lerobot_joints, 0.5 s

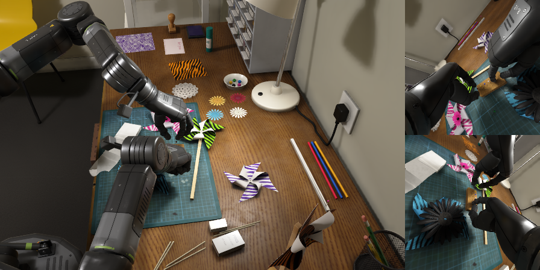R joints 109 37 -80 106 -99 63 -165, 562 -39 773, 1 1 -100, 58 82 1, 0, tips 33 78 94, 29 112 121, 5 40 64, -10 37 59, -22 38 55. L joints 127 33 -96 108 68 -73 64, 595 72 810, 5 6 -100, -97 25 -3, 15, tips 15 -30 124, 16 -56 125, 4 -65 125, -10 -40 66, -21 -40 60. Torso joints 77. Camera 520 -628 1454, 16 72 -68, 98 -22 0
{"right_j1.pos": 108.5, "right_j2.pos": 37.2, "right_j3.pos": -79.6, "right_j4.pos": 106.0, "right_j5.pos": -98.8, "right_j6.pos": 62.6, "right_j7.pos": -164.6, "right_grip.pos": 0, "right_thumb_x.pos": 32.5, "right_thumb_y.pos": 77.8, "right_thumb_z.pos": 94.1, "right_index_x.pos": 29.3, "right_index_y.pos": 111.8, "right_index_z.pos": 120.6, "right_middle_x.pos": 5.2, "right_middle_y.pos": 40.1, "right_middle_z.pos": 63.7, "right_ring_x.pos": -9.7, "right_ring_y.pos": 37.3, "right_ring_z.pos": 58.5, "right_little_x.pos": -22.1, "right_little_y.pos": 37.9, "right_little_z.pos": 54.6, "left_j1.pos": 127.4, "left_j2.pos": 33.2, "left_j3.pos": -96.3, "left_j4.pos": 108.0, "left_j5.pos": 67.7, "left_j6.pos": -73.1, "left_j7.pos": 64.1, "left_grip.pos": 16, "left_thumb_x.pos": 15.2, "left_thumb_y.pos": -29.8, "left_thumb_z.pos": 124.2, "left_index_x.pos": 16.5, "left_index_y.pos": -55.6, "left_index_z.pos": 125.0, "left_middle_x.pos": 4.2, "left_middle_y.pos": -64.8, "left_middle_z.pos": 125.2, "left_ring_x.pos": -9.6, "left_ring_y.pos": -40.0, "left_ring_z.pos": 65.8, "left_little_x.pos": -21.3, "left_little_y.pos": -39.6, "left_little_z.pos": 59.6, "t1.pos": 77.2}

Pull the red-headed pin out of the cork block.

{"right_j1.pos": 107.8, "right_j2.pos": 37.4, "right_j3.pos": -80.1, "right_j4.pos": 106.1, "right_j5.pos": -99.4, "right_j6.pos": 62.5, "right_j7.pos": -164.7, "right_grip.pos": 0, "right_thumb_x.pos": 32.7, "right_thumb_y.pos": 77.6, "right_thumb_z.pos": 94.2, "right_index_x.pos": 28.5, "right_index_y.pos": 108.5, "right_index_z.pos": 121.8, "right_middle_x.pos": 5.8, "right_middle_y.pos": 40.7, "right_middle_z.pos": 63.6, "right_ring_x.pos": -9.7, "right_ring_y.pos": 37.6, "right_ring_z.pos": 59.0, "right_little_x.pos": -22.0, "right_little_y.pos": 38.0, "right_little_z.pos": 54.5, "left_j1.pos": 127.4, "left_j2.pos": 33.1, "left_j3.pos": -96.3, "left_j4.pos": 107.7, "left_j5.pos": 67.7, "left_j6.pos": -73.0, "left_j7.pos": 63.9, "left_grip.pos": 16, "left_thumb_x.pos": 15.3, "left_thumb_y.pos": -29.8, "left_thumb_z.pos": 124.2, "left_index_x.pos": 16.4, "left_index_y.pos": -55.7, "left_index_z.pos": 125.0, "left_middle_x.pos": 4.2, "left_middle_y.pos": -64.8, "left_middle_z.pos": 125.2, "left_ring_x.pos": -9.6, "left_ring_y.pos": -40.0, "left_ring_z.pos": 65.8, "left_little_x.pos": -21.1, "left_little_y.pos": -39.6, "left_little_z.pos": 59.8, "t1.pos": 76.8}
